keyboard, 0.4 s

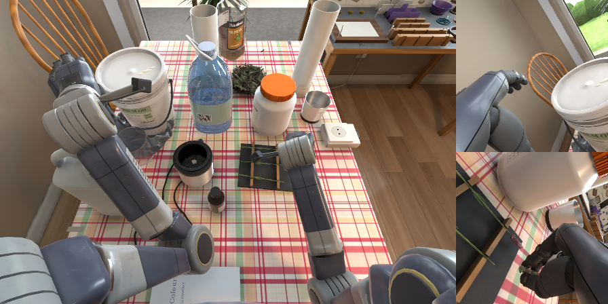R 220 601 365, 37 93 -2, 8 -1 100, 4, tips 15 35 125, 21 53 126, 4 55 125, -12 49 121, -27 51 109. L -299 350 387, -25 83 49, 49 55 -68, 96, tips 15 23 117, 21 -117 118, 4 -117 119, -12 -118 115, -28 -114 95. Base. Head 0 57. Camera 658, 0 84 54, 100 0 0

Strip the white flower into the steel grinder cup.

R> d35 r28 w67 i3 q5 j7 x4 thumb 1 0 0
